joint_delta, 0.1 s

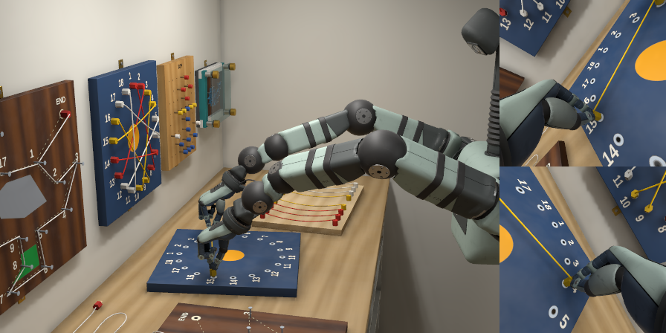R joints 117 0 18 54 11 -22 -18, 719 -115 872, 6 1 -100, 98 20 6, 0, tips 12 34 105, 14 42 105, 5 37 59, -8 35 52. L joints 121 10 35 71 28 -10 -27, 679 118 873, 6 -2 -100, -99 16 -6, 0, tips 12 -35 104, 14 -42 105, 6 -37 59, -8 -34 52. Torso joints 602. Base. Camera 458 1460 1482, 10 -96 -27, -100 -10 -1

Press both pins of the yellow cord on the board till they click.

R469515493470442475446500t501503500i501497499m500500500r500500500 L475479520481564527548500t501498500i501504499m500500500r500500500 T499
